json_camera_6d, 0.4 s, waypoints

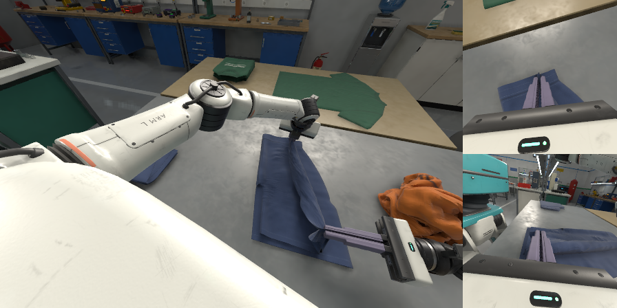R 260 208 410, -93 -9 35, 30 -72 63, 3. L 279 -73 701, 23 20 95, 90 34 -28, 6. Base. Head 31 49. Camera 531, 0 -66 -75
{"right": {"position": [0.260, 0.208, 0.410], "rotation": [-0.195, -0.693, -0.694, 0.304, -0.716, 0.629], "gripper": 0.003}, "left": {"position": [0.279, -0.073, 0.701], "rotation": [0.378, -0.920, 0.105, 0.898, 0.337, -0.284], "gripper": 0.006}, "base": [0.000, 0.000, 0.000], "head": [0.540, 0.854]}

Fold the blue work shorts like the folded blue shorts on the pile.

{"right": {"position": [0.261, 0.209, 0.409], "rotation": [-0.190, -0.690, -0.698, 0.305, -0.718, 0.626], "gripper": 0.040}, "left": {"position": [0.278, -0.075, 0.702], "rotation": [0.373, -0.923, 0.096, 0.898, 0.334, -0.285], "gripper": 0.046}, "base": [0.000, 0.000, 0.000], "head": [0.540, 0.854]}
